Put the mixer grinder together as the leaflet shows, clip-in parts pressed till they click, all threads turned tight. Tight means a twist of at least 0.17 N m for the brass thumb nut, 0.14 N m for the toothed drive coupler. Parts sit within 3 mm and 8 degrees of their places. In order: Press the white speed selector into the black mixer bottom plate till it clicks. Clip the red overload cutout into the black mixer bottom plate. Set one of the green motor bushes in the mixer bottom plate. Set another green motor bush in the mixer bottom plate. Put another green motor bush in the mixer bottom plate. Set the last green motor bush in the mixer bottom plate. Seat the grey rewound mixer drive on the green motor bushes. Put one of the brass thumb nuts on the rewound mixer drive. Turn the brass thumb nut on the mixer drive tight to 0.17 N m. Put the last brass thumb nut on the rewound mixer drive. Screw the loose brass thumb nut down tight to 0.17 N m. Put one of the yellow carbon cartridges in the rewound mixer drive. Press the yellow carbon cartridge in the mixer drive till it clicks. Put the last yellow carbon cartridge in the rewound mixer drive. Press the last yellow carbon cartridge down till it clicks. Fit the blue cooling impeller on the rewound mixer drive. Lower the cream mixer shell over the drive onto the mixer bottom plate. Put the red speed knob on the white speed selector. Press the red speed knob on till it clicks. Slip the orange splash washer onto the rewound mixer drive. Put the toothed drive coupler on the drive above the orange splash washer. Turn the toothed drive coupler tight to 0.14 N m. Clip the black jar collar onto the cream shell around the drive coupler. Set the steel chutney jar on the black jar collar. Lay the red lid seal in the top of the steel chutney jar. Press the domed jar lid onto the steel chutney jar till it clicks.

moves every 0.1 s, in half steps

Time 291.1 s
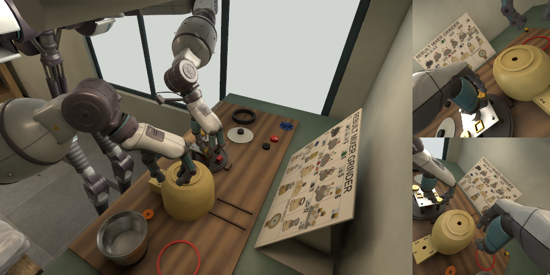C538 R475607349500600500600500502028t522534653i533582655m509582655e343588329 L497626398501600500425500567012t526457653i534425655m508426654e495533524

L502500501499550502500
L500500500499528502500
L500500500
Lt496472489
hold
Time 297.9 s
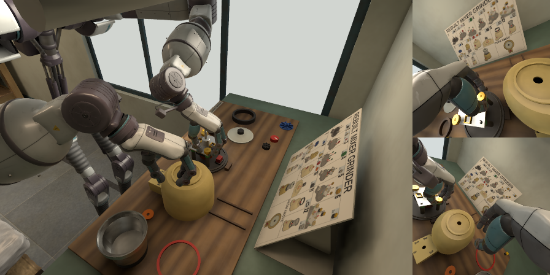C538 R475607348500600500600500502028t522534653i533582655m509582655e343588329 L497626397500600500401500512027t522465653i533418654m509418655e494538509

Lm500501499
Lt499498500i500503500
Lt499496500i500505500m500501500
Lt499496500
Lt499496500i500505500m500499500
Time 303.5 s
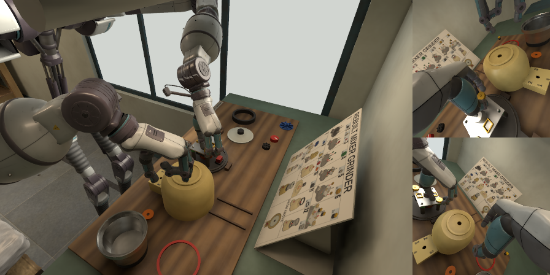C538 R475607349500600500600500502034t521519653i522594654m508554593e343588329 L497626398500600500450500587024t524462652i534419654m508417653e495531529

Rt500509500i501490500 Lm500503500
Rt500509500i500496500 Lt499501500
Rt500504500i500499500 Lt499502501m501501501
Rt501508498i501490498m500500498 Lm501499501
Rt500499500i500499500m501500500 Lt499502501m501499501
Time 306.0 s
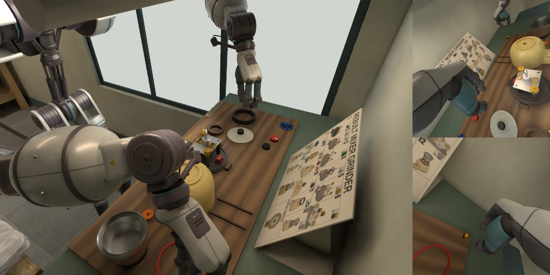C538 R493620292478595479573502431016t521532653i523583655m509554593e373583337 L534600434500600500466500594027t521466653i534419655m509418654e488522564

R515560460490520506500 L585500582502510501500
R508552477494512503500 L575504574502508501500
R504546489496508503500 L563512563500506500500
R501526494 L545522543501504498500
R501512498498500499500 L527528526e501514503
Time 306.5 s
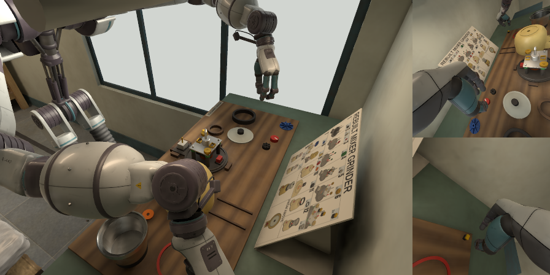C538 R495631287472594478565501424016t521532653i523583655m509554593e380584342 L552602452500600500472500596027t521466653i534419655m509418654e487529571

L510524510e501504498
hold
hold
hold
R501504503
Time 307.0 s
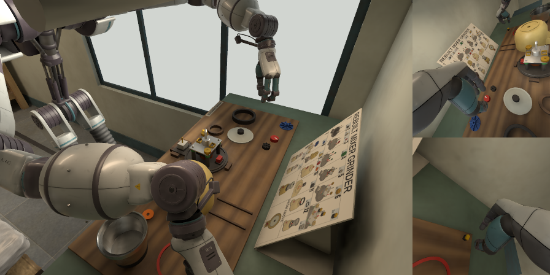C538 R495632286473594478565501424016t521532653i523583655m509554593e380584341 L553605453500600501472499596027t521466653i534419655m509418654e487529571

hold
hold
R500500500
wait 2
R501528498500502500500
R499556497500504500500e502514508
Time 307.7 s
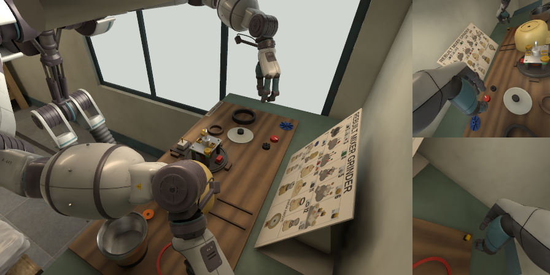C538 R495633286473594478565500424016t521532653i523583655m509554593e380585342 L553605453500600501472499596027t521466653i534419655m509418654e487529571

R497570498e501518510
R499556497
R500538500
R499528502
R499514502 L499502502
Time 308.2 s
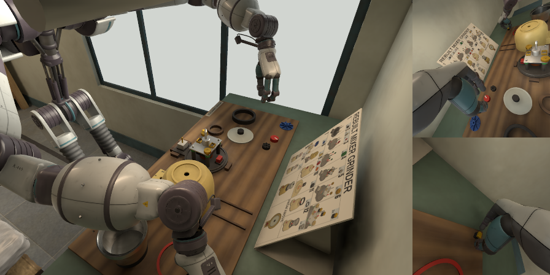C538 R495646286472594478564501423016t521532653i523583655m509554593e381589344 L553605453500600501472499596027t521466653i534419655m509418654e487529571

hold
hold
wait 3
R498500499
hold
hold
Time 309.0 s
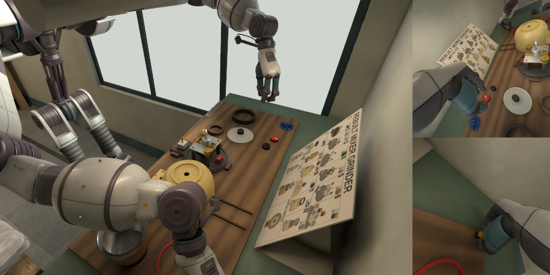C538 R495646286473594478564501423016t521532653i523583655m509554593e380589344 L553605453500600501472499596027t521466653i534419655m509418654e487529571

hold
Rt500502500i500499500
Rt500505500i500496500
hold
Rt500504500i500496500
Rt500503500i501496500
Rt500503500i501496500
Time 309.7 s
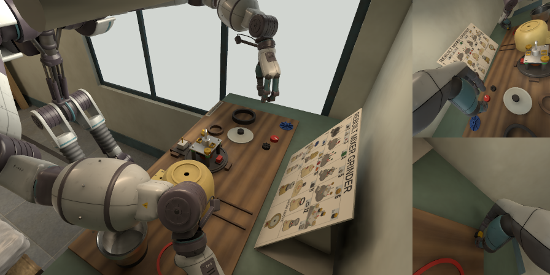C538 R495646286473594478564501423008t522538653i523578655m509554593e380589344 L553605453500600501472499596027t521466653i534419655m509418654e487529571

Rt500503500i501496500
Rt500503500i500496500
Rt500504500i500496500
Rt500501500i500499500
Rt500505498i501495498m500500498
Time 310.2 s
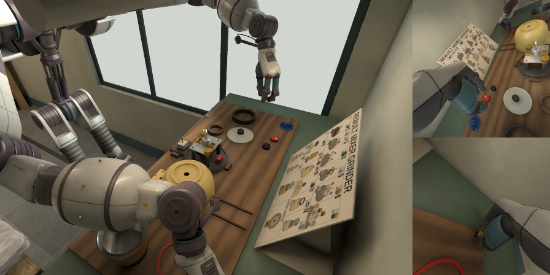C538 R495646286473594478564501423003t522541653i524574655m509554593e380589344 L553605453500600501472499596027t521466653i534419655m509418654e487529571

Rt501509497i502491497m500499496
R500498500t501511497i502490497
R500478500i501490497m500500496
R500454500m500500496
R501424498m500500496
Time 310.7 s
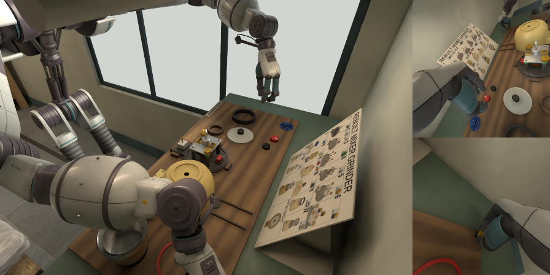C538 R495642286473594478564501423001t521542653i524573655m509554587e380588343 L553605453500600501472499596027t521466653i534419655m509418654e487529571

R500406500m500500496
R500386500e501454478
R500376500m500500496e504448477
R503370499e508446482
R501378510502496501500m500501497e507454483
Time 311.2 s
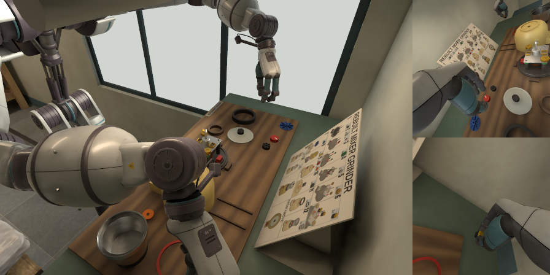C538 R495614286473594478564500423001t521542653i524573655m509554581e380577339 L553605453500600501472499596027t521466653i534419655m509418654e487529571

R499414550502484501500e486480483
R496458597500470500500e465510485
R493496627500462500500m500501498e456530489
R492498633502458501500
R494502634502452501500
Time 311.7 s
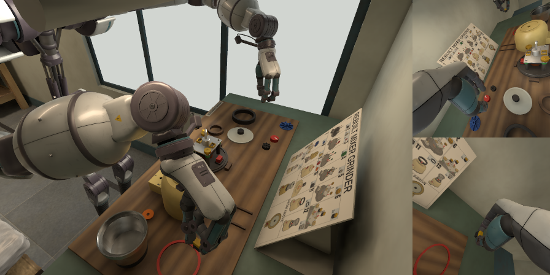C538 R494602308480594472581500441002t521542653i524573655m509556579e373578335 L553605453500600501472499596027t521466653i534419655m509418654e487529571

R496504635502448501500
R494504634503444502500
R492502633503440502500e470512492
R492502633503436502500
R492504633503432502500
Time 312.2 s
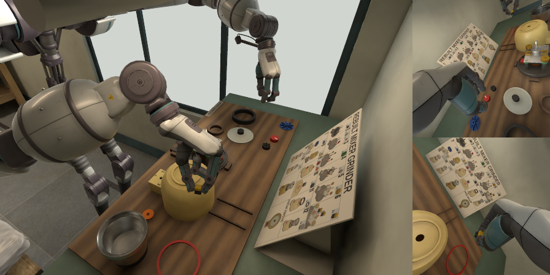C538 R493602341495594465599501486002t521542653i524573655m509556578e365583333 L553605453500600501472499596027t521466653i534419655m509418654e487529571

R492504633503430502500
R493502631503430499500
R493502631504432500500
R493504631504434500500e509504505
R494502630504438500500
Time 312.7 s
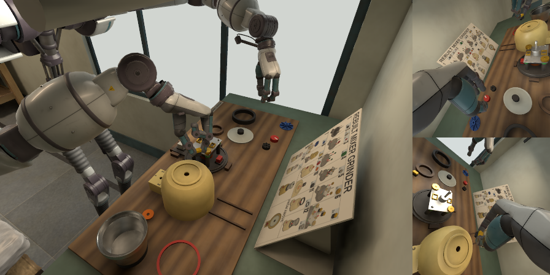C538 R492602373514594468590501543002t521542653i524573655m509556578e363585334 L553605453500600501472499596027t521466653i534419655m509418654e487529571

R494502630504442500500
R495502632503446502500
R496506631502450501500
R496522622502456501500
R496542605502460501500
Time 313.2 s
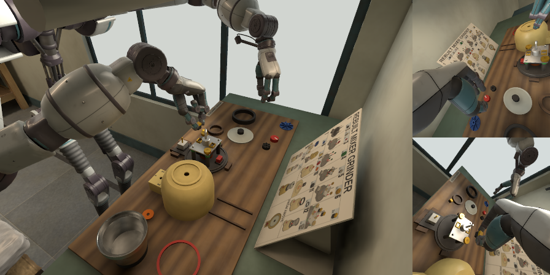C538 R490604405526594478562501578002t521542653i524573655m509556578e372587339 L553605453500600501472499596027t521466653i534419655m509418654e487529571

R497566567502470501500
R499580531503482499500
R499576506
R500554500
R500528500
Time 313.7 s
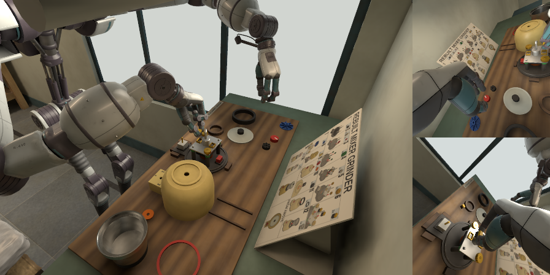C538 R490620414529594483550500587002t521542653i524573655m509556578e371595343 L553605453500600501472499596027t521466653i534419655m509418654e487529571

R499512502
hold
hold
hold
R494506499502508497500
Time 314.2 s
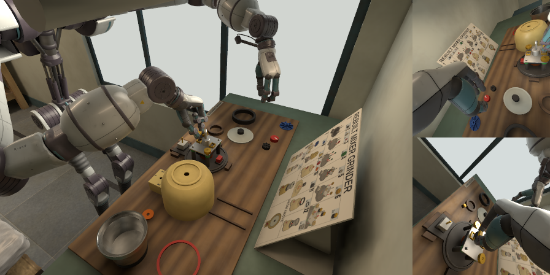C538 R490621415529594483550500586002t521542653i524573655m509556578e371596343 L553605453500600501472499596027t521466653i534419655m509418654e487529571

R488512500503516495500
R488512500503514495500
R496504500
R500502500500502500500
hold
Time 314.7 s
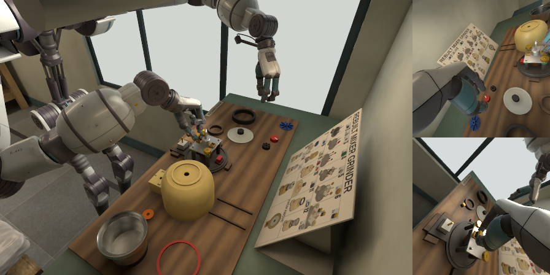C538 R488623415530594482557497582002t521542653i524573655m509556578e367599343 L553605453500600501472499596027t521466653i534419655m509418654e487529571

hold
hold
hold
R503502499498502499500
R506504501498504499500
R506506501
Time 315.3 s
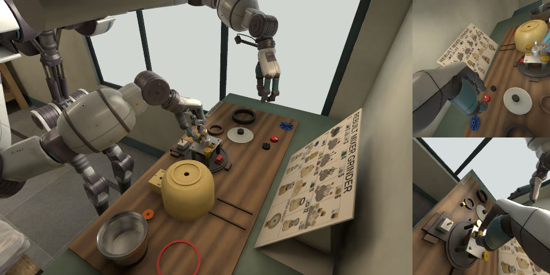C538 R489624414530593481558498581002t521542653i524573655m509556578e368599344 L553605453500600501472499596027t521466653i534419655m509418654e487529571

R506506501
R504504500
R503504502
hold
R503504499
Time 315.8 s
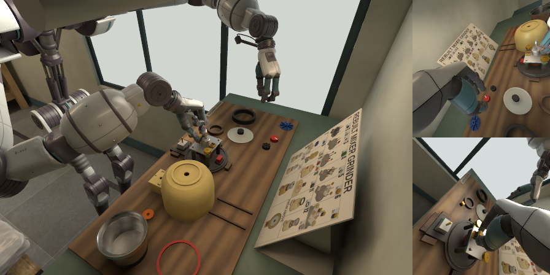C538 R490625415530593481559498581002t521542653i524573655m509556578e368600345 L553605453500600501472499596027t521466653i534419655m509418654e487529571

hold
hold
Rt503510497
hold
hold
R498500499
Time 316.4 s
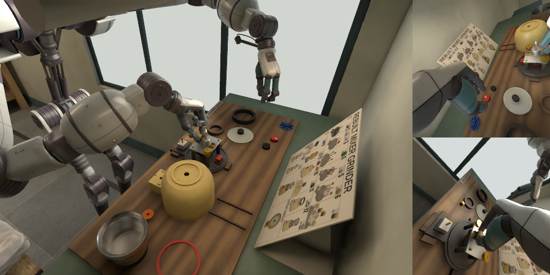C538 R490625415530593481559498581002t521542653i524573655m509556578e368600345 L553605453500600501472499596027t521466653i534419655m509418654e487529571

R496498500
hold
hold
hold
Rt501505499i501495499
Rt499500500i500499500
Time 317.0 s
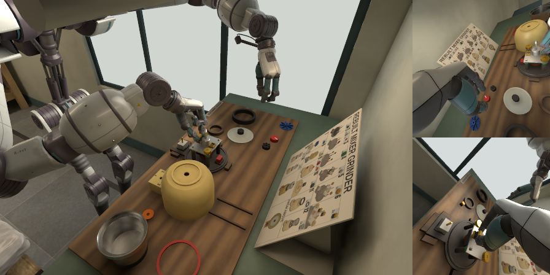C538 R490624415530593481559498581002t522542653i524574655m509556578e368600344 L553605453500600501472499596027t521466653i534419655m509418654e487529571

Rt500499500i500501500
hold
Rt501499500i500501500
hold
Rt500496500i499503500
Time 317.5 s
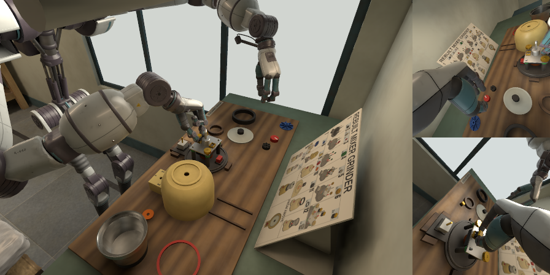C538 R490624415530593481559498581005t522540653i524576655m509556578e368600344 L553605453500600501472499596027t521466653i534419655m509418654e487529571

Rt500497500i499503499
Rm500500502
Rt500499500i500502500
R500494500m500499509
R500486500m500497508
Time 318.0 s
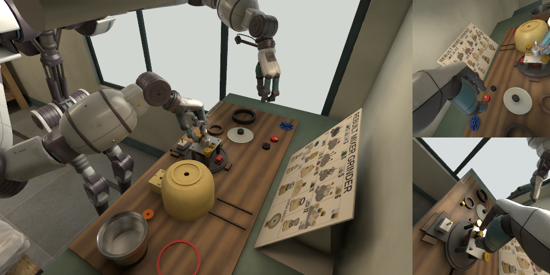C538 R490624415530593481559498581010t522537653i523580655m509555582e368600344 L553605453500600501472499596027t521466653i534419655m509418654e487529571

R502478501t500499500m500499509
R503476499m500500506
R503480499504500505500m499501504
R504488497508500514500m499500503
R506494497512500520500m500500502e525482500
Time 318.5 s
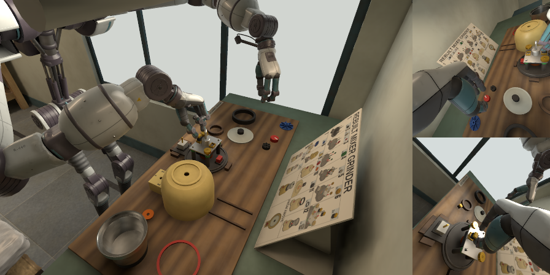C538 R490620415526595483559498581010t522537653i523580655m508554592e371597344 L553605453500600501472499596027t521466653i534419655m509418654e487529571

R506496497513500521500
R504500497511500518500
R503500499506500510500
hold
R500500500
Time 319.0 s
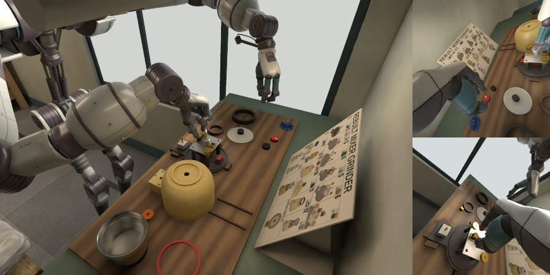C538 R491619414515598490559499581010t522537653i523580655m509554593e375595345 L553605453500600501472499596027t521466653i534419655m509418654e487529571

hold
hold
hold
Ri500499500
Rt500503500i500496500
Ri500495500
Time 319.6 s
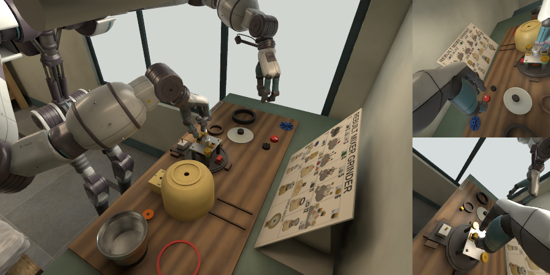C538 R491619414515598490559499581008t522538653i523578655m509554593e375595345 L553605453500600501472499596027t521466653i534419655m509418654e487529571

Rt500503500i501495500
Rt500503500i501495500
Ri501495500
Rt499503500i500495500
Rt499503500i500495500
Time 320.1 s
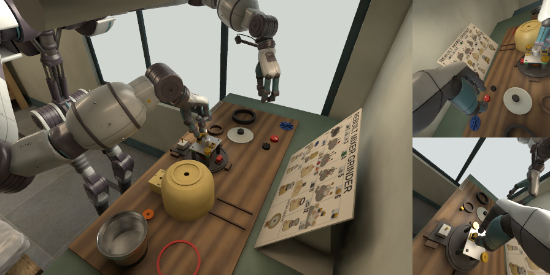C538 R491619414515598490559499581000t521542653i524570655m509554593e375595345 L553605453500600501472499596027t521466653i534419655m509418654e487529571

Ri500495500
Rt500503500i501495500
Rt500503501
Rt500503501
R500502500502500501500t500504500
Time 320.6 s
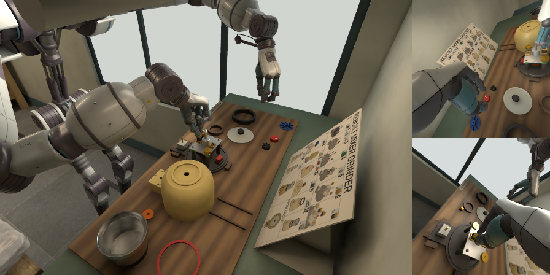C538 R491619414515598490559499581000t521546654i525565655m509554593e375595345 L553605453500600501472499596027t521466653i534419655m509418654e487529571

R498504499507500508500t500506500
R498504499510500515500t501512496i502488496m500500498
R501506498t503524490i504476489m500500496
R500508500t501508497i501491497
R498514499t502515494i502486494m500500496
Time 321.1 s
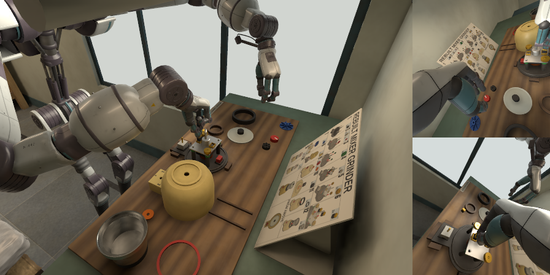C538 R490621415508599495559499581000t521550653i526564655m509554589e376595346 L553605453500600501472499596027t521466653i534419655m509418654e487529571

R498518499t501507497i501490496m500500496
R499526497t503523490i505474488m500500496
R499532497t506539480i509458475m500500496
R500538496t508545474i511451468m500500496
R498542495m500500496
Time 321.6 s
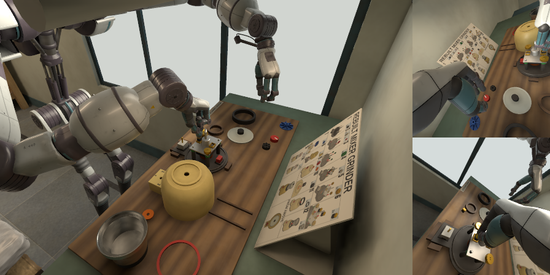C538 R490623415509599495559499581000t518553651i525564655m509554583e376596346 L553605453500600501472499596027t521466653i534419655m509418654e487529571

R499544493t510543476m500500496
R498546495m500501497
hold
Rm500501499
Rm500501499
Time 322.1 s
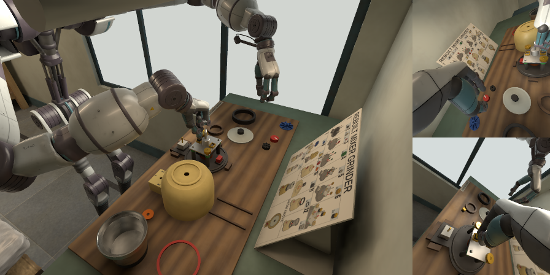C538 R490623415510599495559498581000t518553651i525564655m509555579e375597346 L552605453500600501472499596027t521466653i534419655m509418654e487529570

hold
hold
R497534496
R497522496
R499512497
R499502497
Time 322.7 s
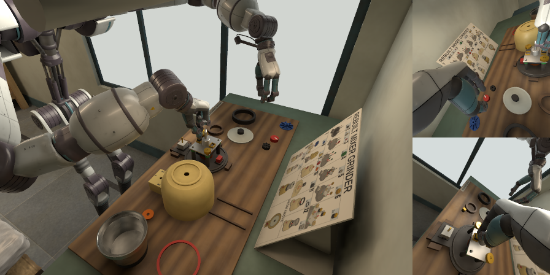C538 R490623415509599495559499581000t518554651i525564655m509556578e375597346 L553606453500600501472499596027t521466653i534419655m509418654e487530571

R499500497i511451468
R499500497499500502500
hold
hold
hold
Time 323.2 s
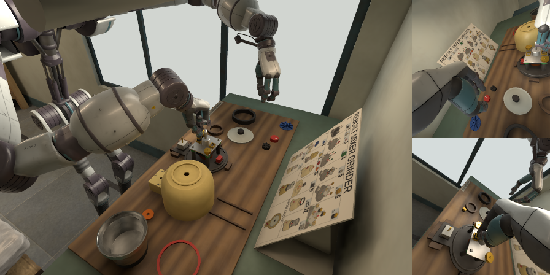C538 R490623414508600495559500581000t518555651i525565655m509556578e376596346 L553605453500600501472499596027t521466653i534419655m509418654e487529571

R502488517502520501500t509536481i510455473m500500501
R503474536502542501500t506514493i504478489m500499506
R504474555502562501500t504488501i499508499m500501509
R505484560503570504500t503479502i498521501m500499511
R505496560503574502500t502481502i498520501m500499509
